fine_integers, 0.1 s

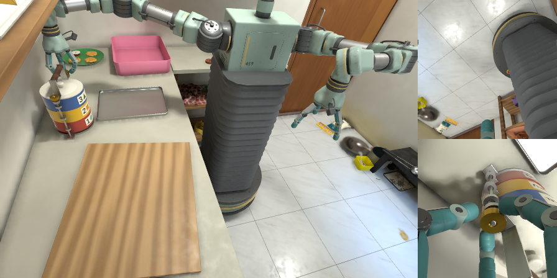R 3 -814 208, 0 0 -100, 92 40 0, 30, tips 0 -19 143, 22 9 145, -23 13 146. L 438 114 237, 0 0 -100, 0 -100 0, 142, tips 0 82 147, 71 -41 147, -71 -41 147. Base. Camera 987 -434 732, -70 20 -69, 18 98 10
327,-81395,20772,17175,26253,29,3014,0,-1895,14315,2201,904,14503,-2312,1287,14644,43833,11353,23735,-31397,2,34,14210,0,8201,14657,7110,-4104,14653,-7109,-4103,14653,0,0,0

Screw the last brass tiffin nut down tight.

468,-81755,20803,12122,28990,-76,3405,0,-2395,14515,2301,1204,14603,-2371,1402,14647,43840,11353,23728,-31398,-1,14,14210,0,8202,14656,7110,-4104,14653,-7110,-4103,14653,-9,-11,2
